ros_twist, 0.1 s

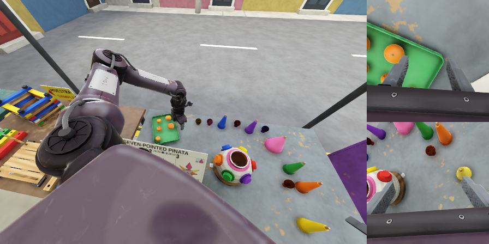R 398 -400 1089, 54 26 -80, -10 -92 -37, 110. L 452 368 899, 0 0 -100, -30 -95 0, 62. Base. Head 40 54. Camera 110 47 1566, 45 38 -81, 64 -77 0

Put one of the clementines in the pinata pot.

right_twist: {linear: {x: 0.000, y: 0.000, z: 0.000}, angular: {x: 0.00, y: 0.00, z: 0.00}}
right_gripper: {position: 0.110}
left_twist: {linear: {x: -0.001, y: 0.211, z: -0.074}, angular: {x: -0.01, y: 0.01, z: 0.46}}
left_gripper: {position: 0.062}
cmd_vel: {linear: {x: 0.000, y: 0.000}, angular: {z: 0.00}}
head: {pan: 0.00, tilt: 0.00}
